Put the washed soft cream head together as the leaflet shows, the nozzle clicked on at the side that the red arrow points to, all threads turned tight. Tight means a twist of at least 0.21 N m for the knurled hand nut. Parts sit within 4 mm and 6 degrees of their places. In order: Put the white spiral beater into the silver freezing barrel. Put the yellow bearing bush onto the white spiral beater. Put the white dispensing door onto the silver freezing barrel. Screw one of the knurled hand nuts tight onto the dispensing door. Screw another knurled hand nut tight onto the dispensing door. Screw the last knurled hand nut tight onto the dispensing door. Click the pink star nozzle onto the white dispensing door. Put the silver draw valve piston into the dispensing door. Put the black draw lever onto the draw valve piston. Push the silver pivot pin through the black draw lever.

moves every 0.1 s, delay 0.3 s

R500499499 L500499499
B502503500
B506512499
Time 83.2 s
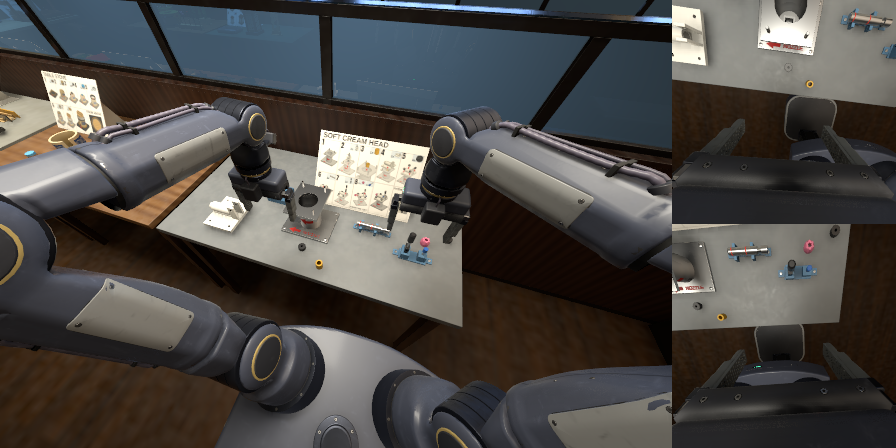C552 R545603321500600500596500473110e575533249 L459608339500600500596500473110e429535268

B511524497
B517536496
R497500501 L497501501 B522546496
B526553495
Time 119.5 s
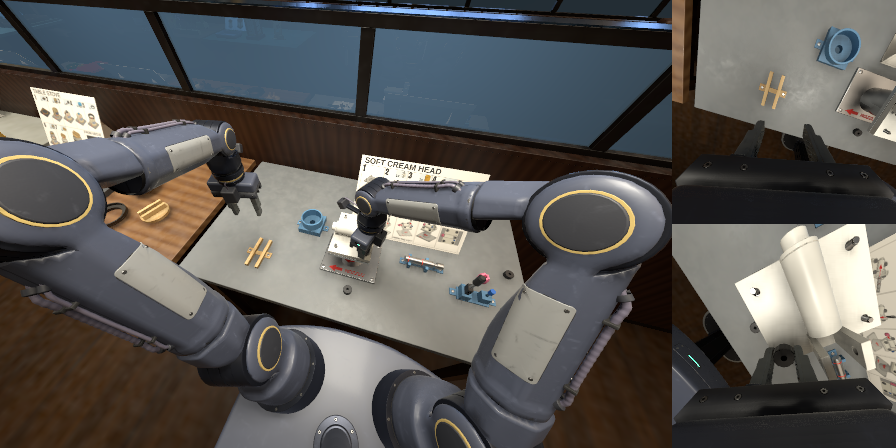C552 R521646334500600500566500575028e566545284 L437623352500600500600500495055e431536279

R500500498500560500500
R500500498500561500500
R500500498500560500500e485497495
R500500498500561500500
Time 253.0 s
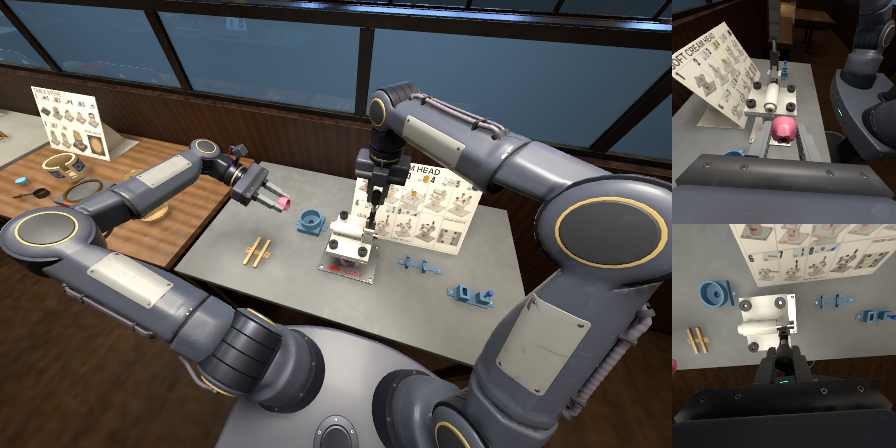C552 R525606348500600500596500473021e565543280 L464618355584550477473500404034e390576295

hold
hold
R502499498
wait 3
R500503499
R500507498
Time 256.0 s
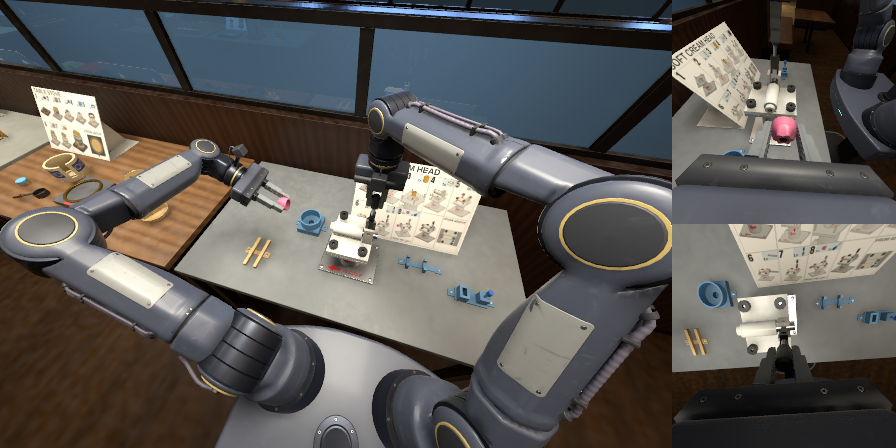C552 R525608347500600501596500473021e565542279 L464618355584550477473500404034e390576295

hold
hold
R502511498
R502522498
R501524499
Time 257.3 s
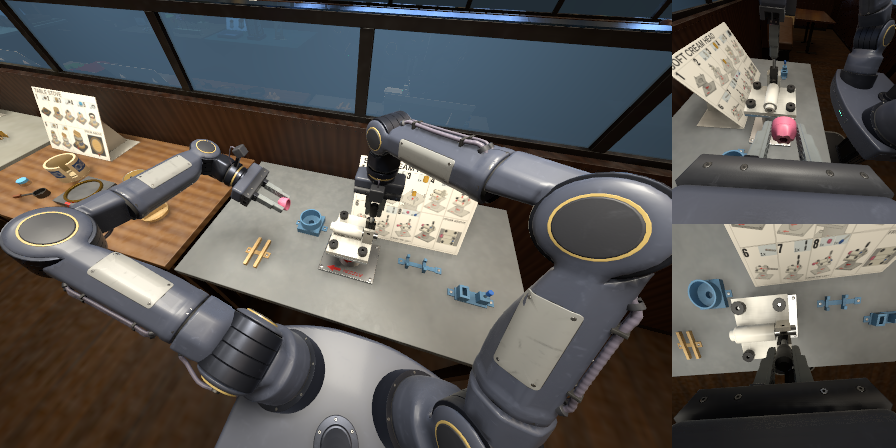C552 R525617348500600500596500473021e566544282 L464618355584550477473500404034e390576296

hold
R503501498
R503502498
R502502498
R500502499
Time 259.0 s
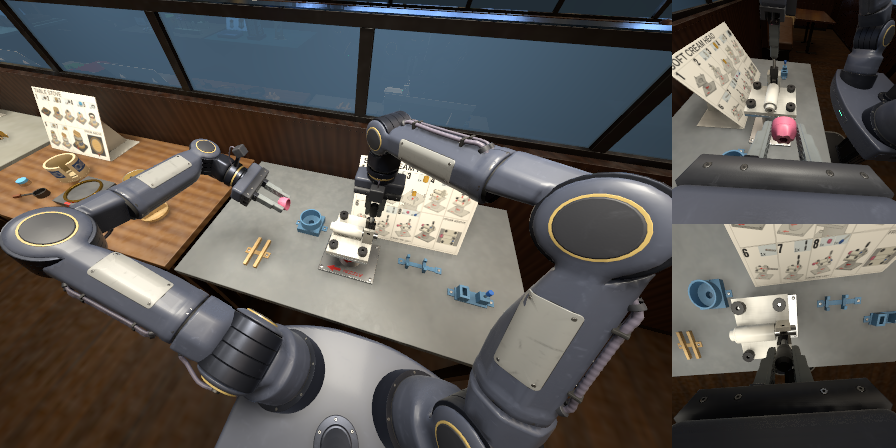C552 R525617348500600500596500473021e566544282 L464618355584550477473500404034e390576296

R501502499
R502501498
R504501498
R505501497
hold
R501502498
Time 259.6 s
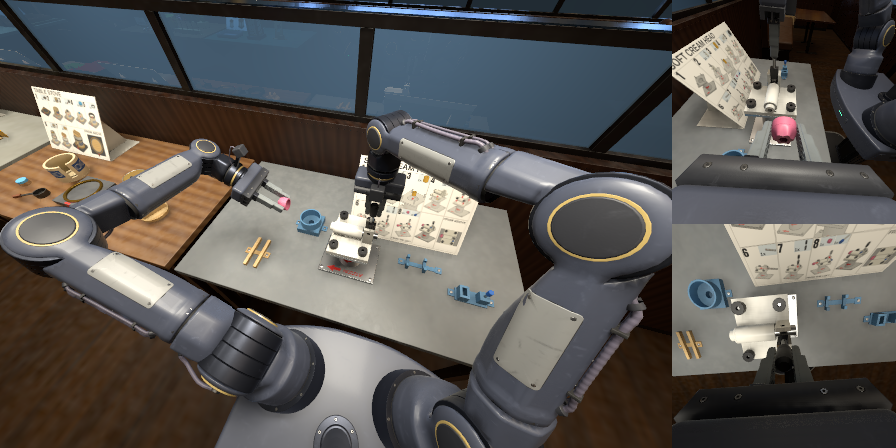C552 R525617348500600500596500473021e566544282 L464618355584550477473500404034e390576296

R498502500
R496502500
R495502500
R495502500
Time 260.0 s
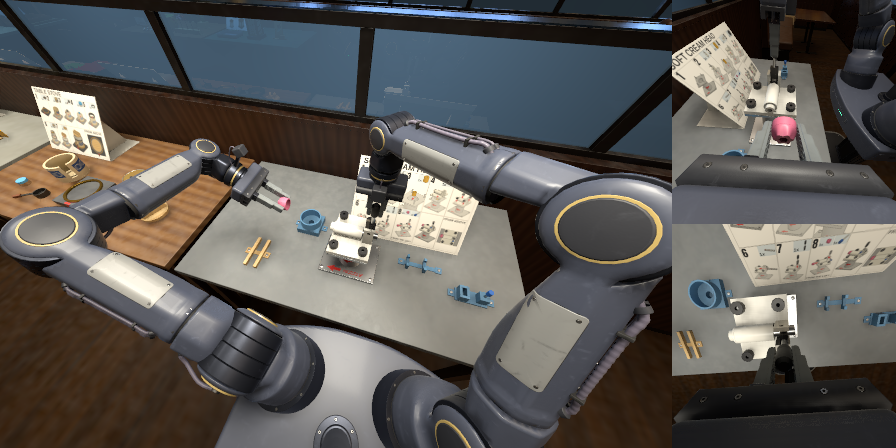C552 R526617347500600500596500473021e566543282 L464617355584550477473500404034e390576295

R496502500
R501500499
R503499498
R503500497
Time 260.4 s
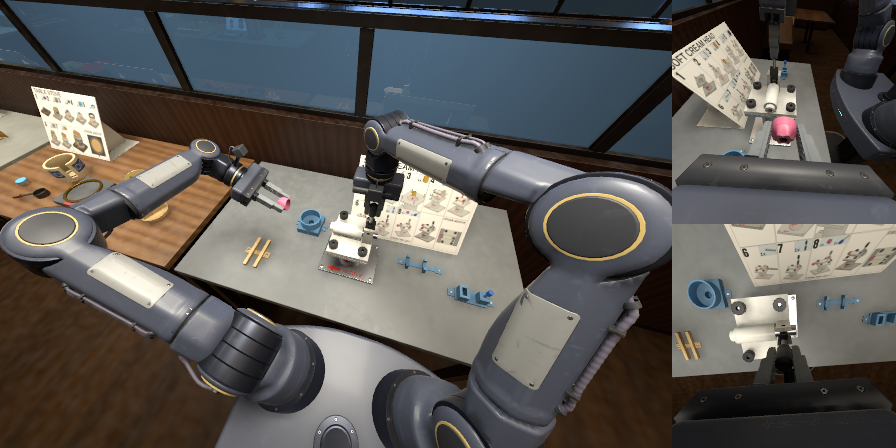C552 R524618348501600500596499473021e565544282 L464618355584550477473500404034e390576295

R502502498
hold
hold
hold
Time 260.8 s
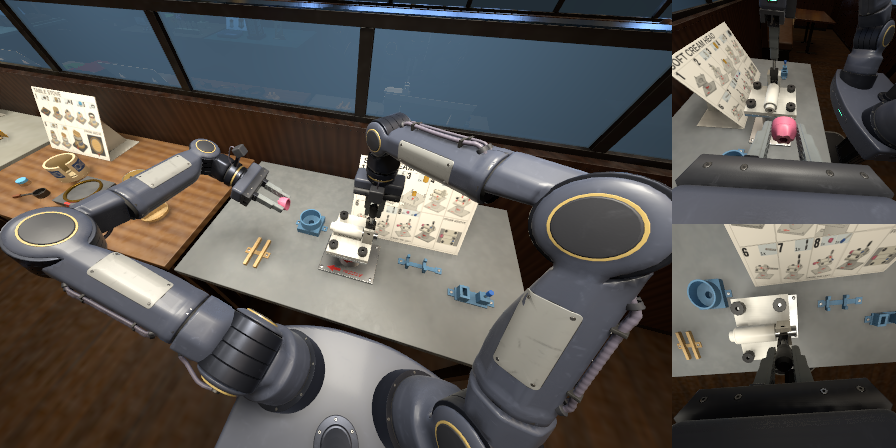C552 R525618348500600500596500473021e565544282 L464618355584550477473500404034e390576295

R501502498 L513513501501500502500
R501506498 L525528505501500504500
R502509499 L533540508502500506500
R502508499500500500515 L535544509502499507500
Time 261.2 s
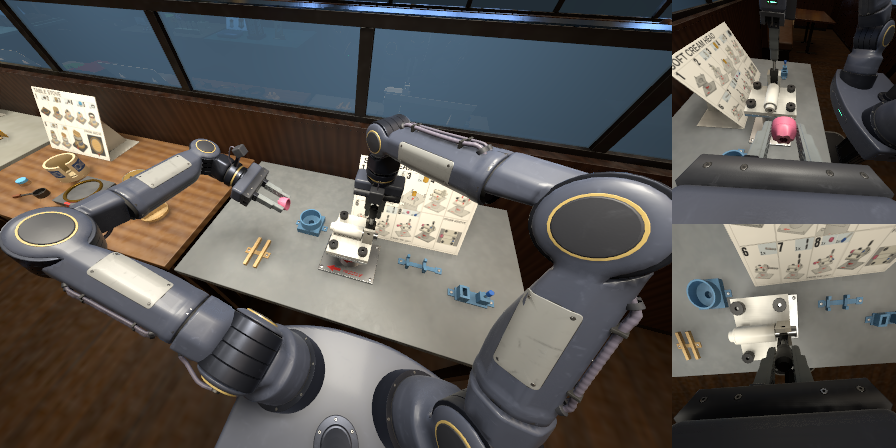C552 R525619348500600500596500473021e566544282 L464618355584550477473500404034e390576295

L537541504502499507500
R501501498 L537534499503500507500
L533520495
L527508493
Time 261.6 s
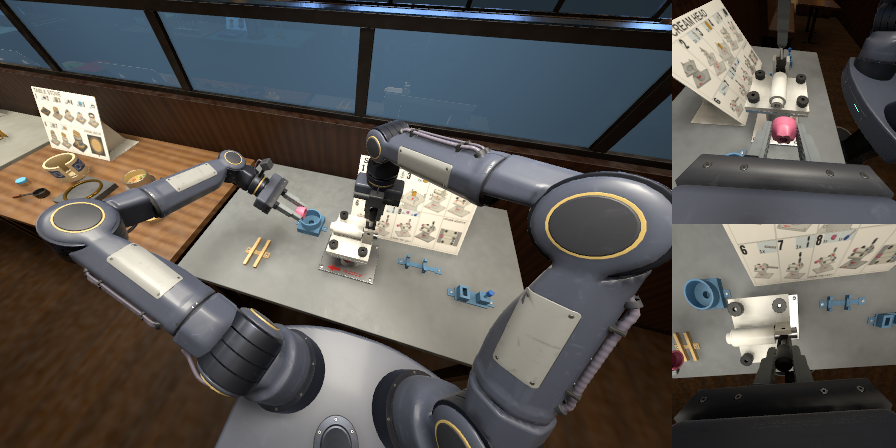C552 R525622348499600500596501473021e566544282 L476633358580556477473500404034e393581305

L515501494500499501500
hold
hold
L501499499
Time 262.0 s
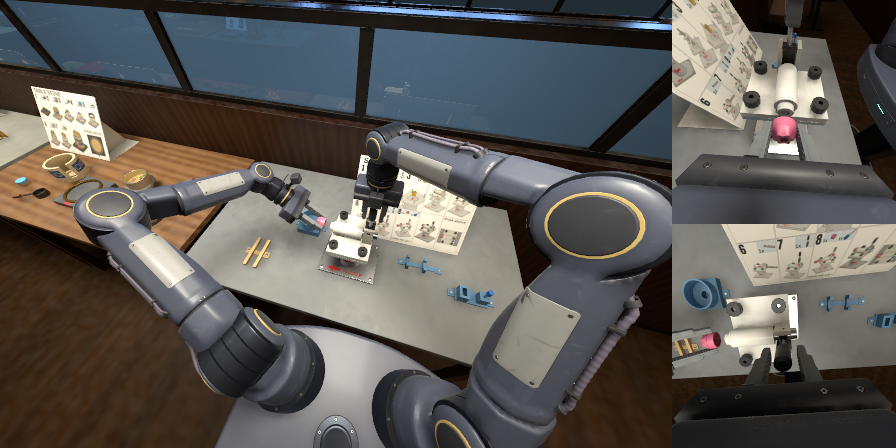C552 R525623347500600500596500473036e565544282 L490643357576561478473500404034e398582313

hold
R501497499
R501483499
R501469499500500500504
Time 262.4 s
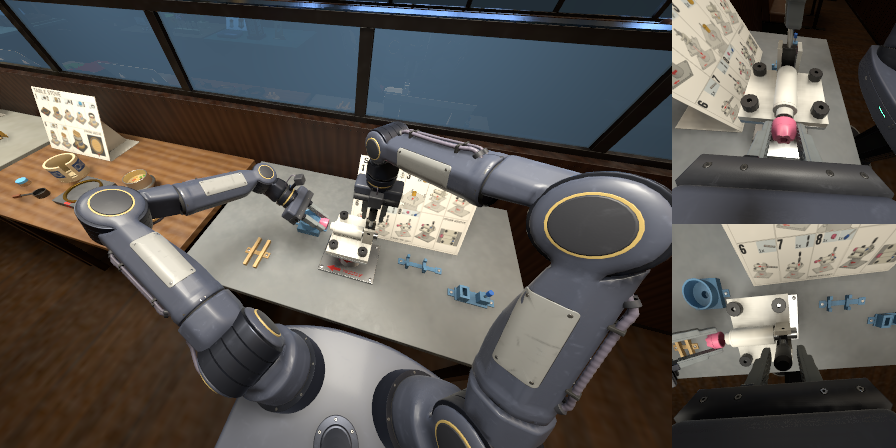C552 R525623347500600500596500473036e565544283 L491643357576562479473500404034e398581313

R502464498
R506470496499500500500
R520480491497500501500
R536491485495500501500
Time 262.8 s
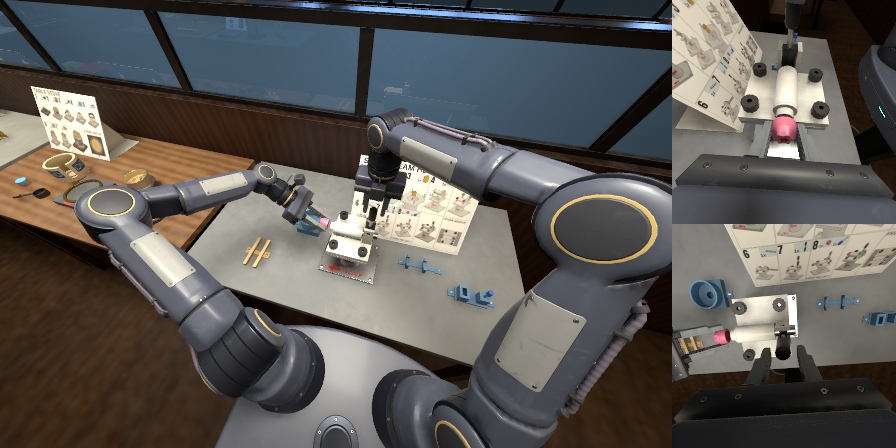C552 R525614348500600500596500473036e565543281 L491643357576562479473500404034e398581313

R549501480493500502500
R554508478493500502500e529499485
R555513478493500502500
R555516477492500502500
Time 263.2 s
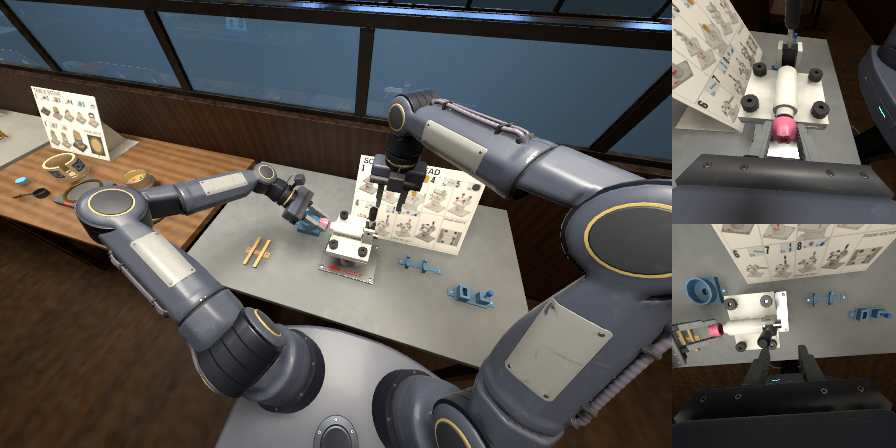C552 R535607344499600495596500473040e569541277 L491643357576562479473500404034e398581313

R555518477492501502500
R554520478493500502500
R552521479493500502500
R552523479492500502500
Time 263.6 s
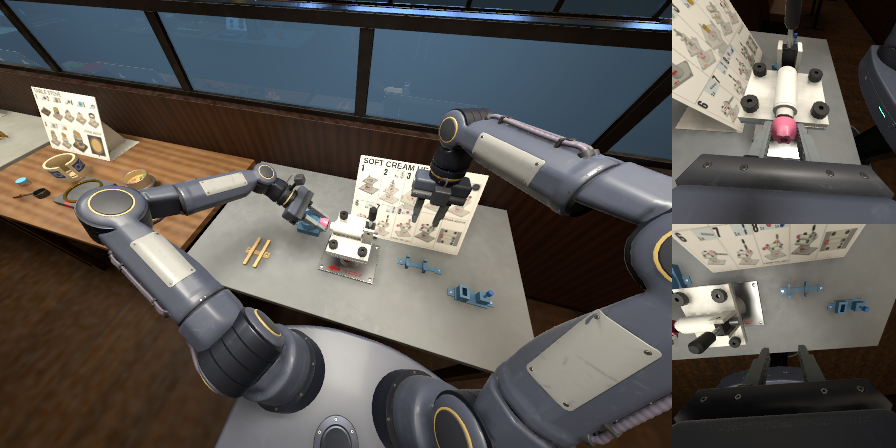C552 R558613335495599484596500473040e580541270 L491643357576562479473500404034e398582313

R551525479492500502500
R550526479493500501500
R549527479493500501500
R548529480493500502500
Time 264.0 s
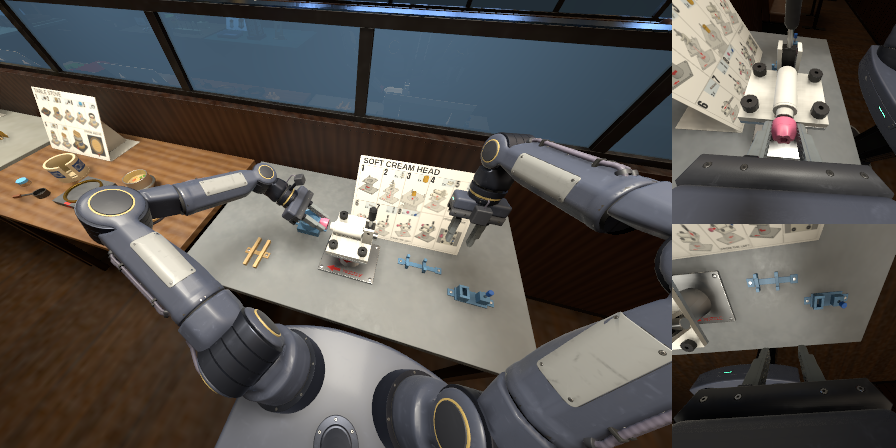C552 R581623327492596473596501473040e588542267 L491643357576562479473500404034e398582313

R547533481493500502500
R544535482493500502500
R539539483493500502500
R534543485493500501500
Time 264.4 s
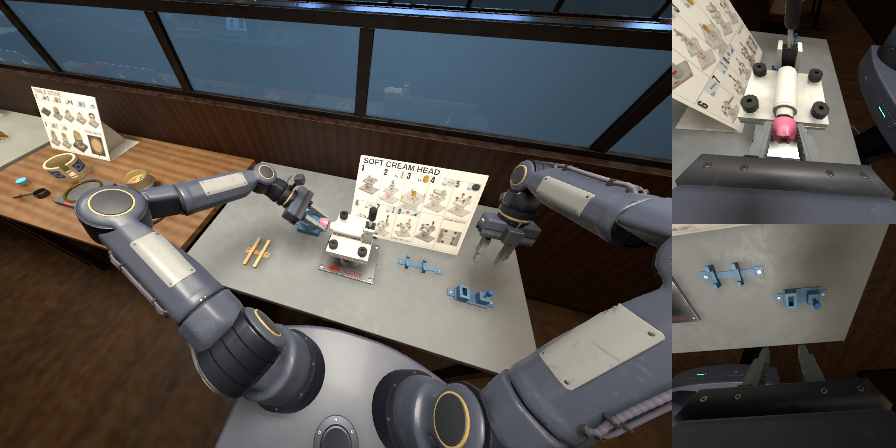C552 R601635319489592464596501473040e595547269 L491643357576562479473500404034e398582313

R522540490495500501500
R511535494496500501500
R504519497
R501507498
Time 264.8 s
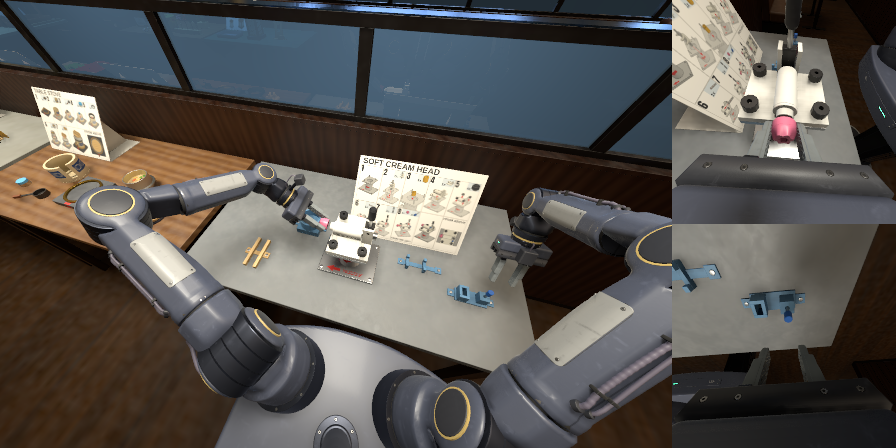C552 R617653312487588454596500473040e602556276 L491643357576562479473500404034e398581313

hold
hold
hold
hold
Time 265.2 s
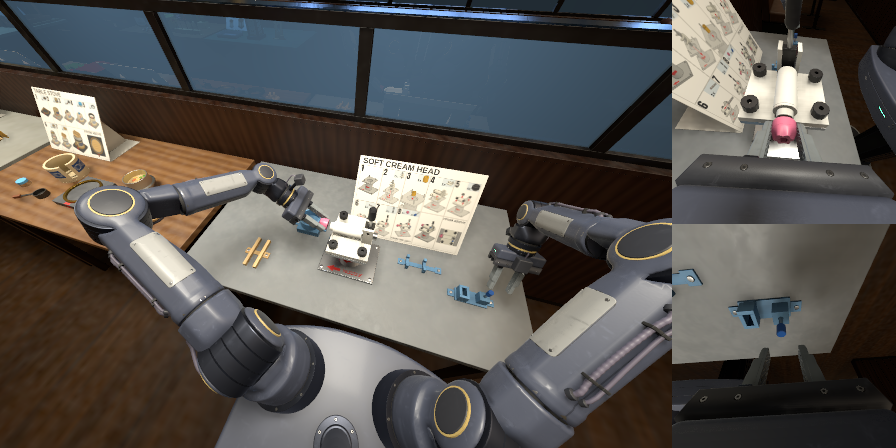C552 R619660311486586452596500473040e605562281 L491643357576562479473500404034e398581313

R499499499
L501500499
R499499500
hold
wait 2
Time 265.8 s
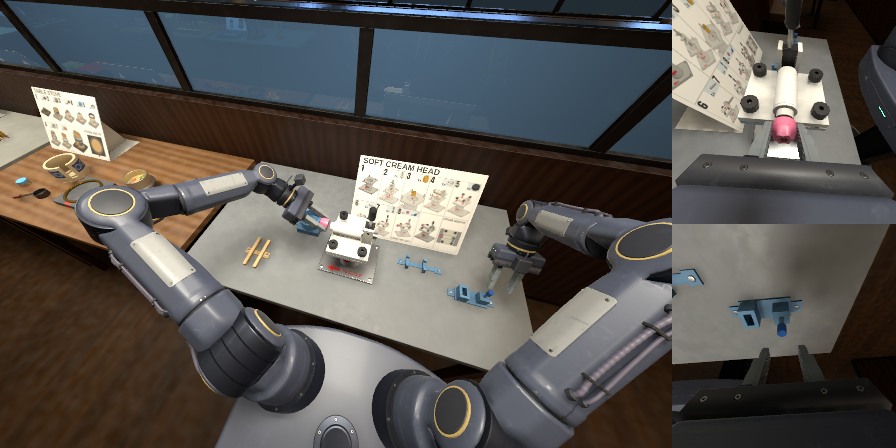C552 R619660312486587452596500473040e605562280 L491643357576562479473500404034e398582313

R499512498 L503499497
R499524497 L506500496
R499528497 L507500496
R500522499500500499467 L506500497500500499500
R499513499 L504501498500500497500
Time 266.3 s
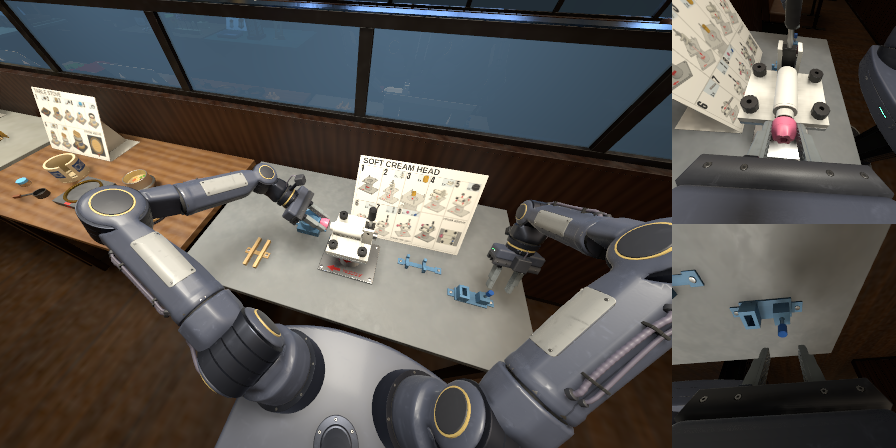C552 R618661312486587452596500473040e605563281 L492643357576562479473500404034e398582314

L503502498499501494500
L504501497497500491500
L503500497497500490500
L503499498498500493500
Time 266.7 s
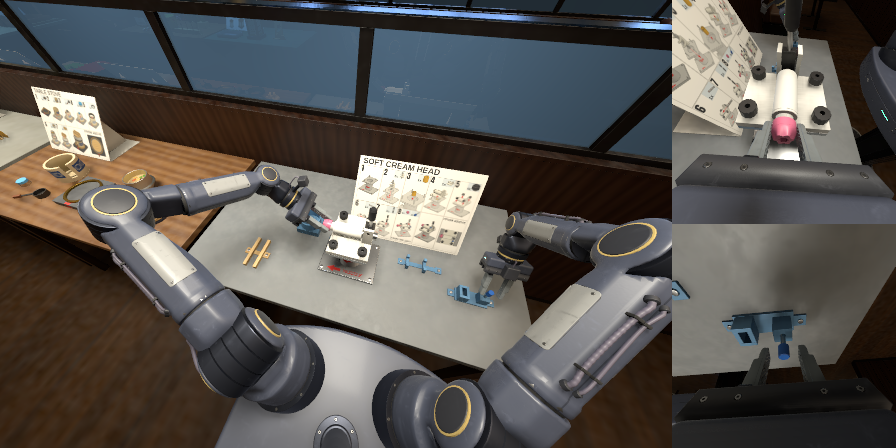C552 R618671311487586451596499473040e607567284 L494643356577561479473500404034e398582314

L502499498
hold
hold
hold
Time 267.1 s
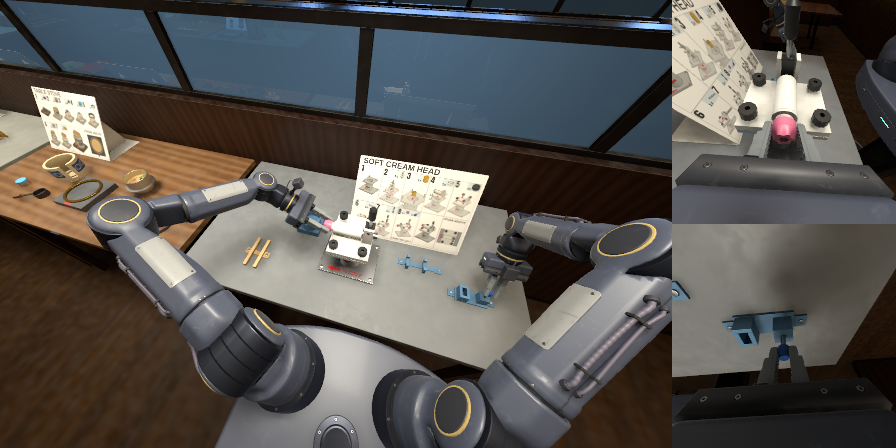C552 R618671311487587452596499473015e607567284 L495644356583550477474500404034e395590314

R501497499
R501483499
R500469500
R497466500
R492471501e496488490
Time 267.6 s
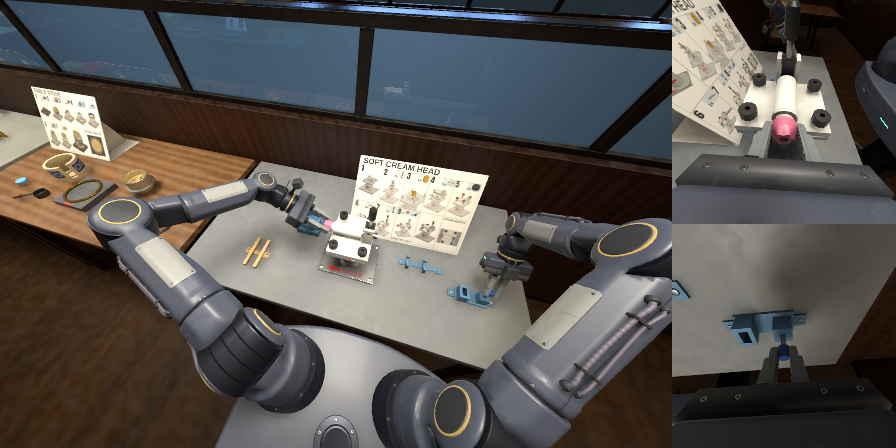C552 R618670311487586452596499473015e607567284 L495644356584550477474500404034e395590314

R476476504e492488494
R460478506
R449480505
R445480503500500501500
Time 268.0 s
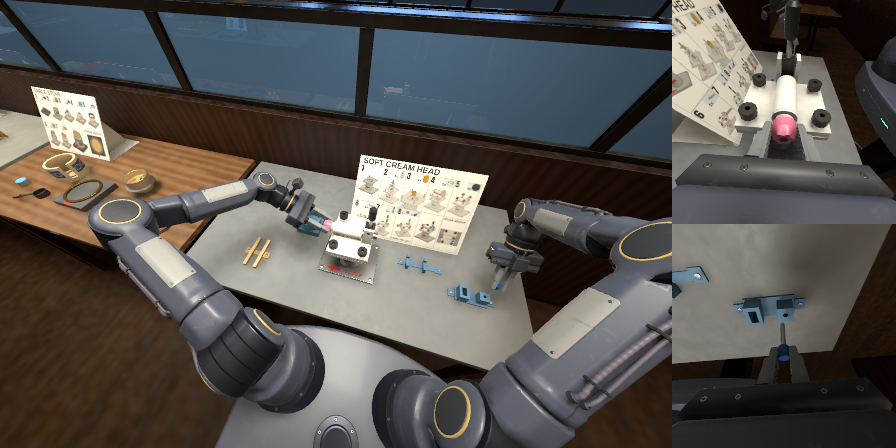C552 R616657312487587452596499473015e604561280 L495644356584550477474500404034e395590315

R445480500
R445481497
R444482494
R445483494503500500500
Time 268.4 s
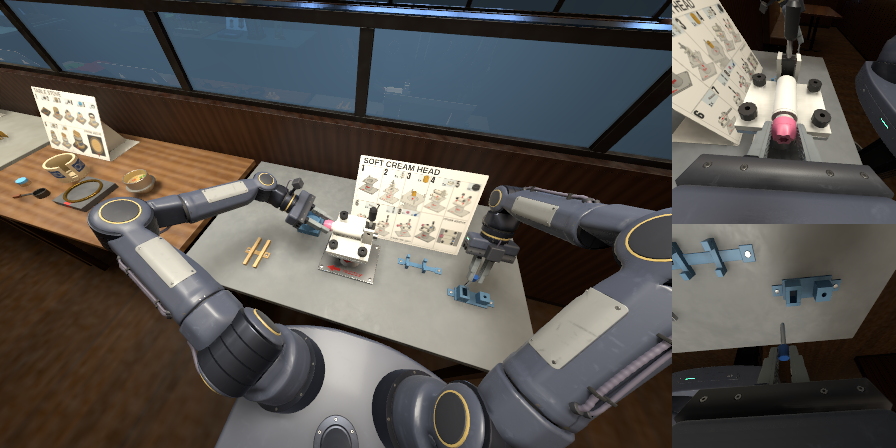C552 R594648314487587452596499473015e597554278 L495644356584550477474500404034e395590315

R445486496516500496500
R447490499530500491500
R446491502541500488500
R449491504543500488500
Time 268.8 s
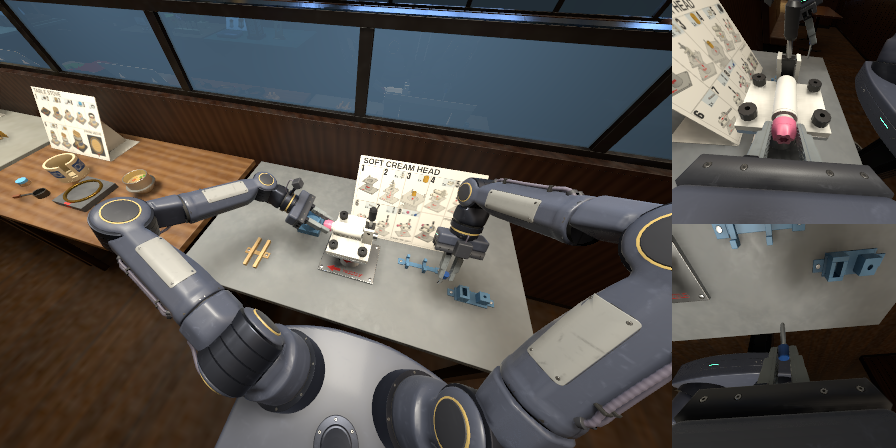C552 R570641312488589455596500473015e590547275 L495644356584550477474500404034e395590314

R455492505539500489500
R461494505534500491500 L502499498500501500500
R463495505531500492500
R464496506530500492500
